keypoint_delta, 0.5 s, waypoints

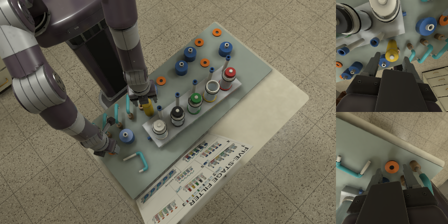R -281 960 172, 0 100 0, -97 0 23, 58. L -123 853 341, 0 100 1, -98 0 -19, 65. Base. Camera 1854, -4 95 32, 100 4 0

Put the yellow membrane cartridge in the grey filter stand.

R500500500499500500499499500 L500525502499499498499499499 B500500500
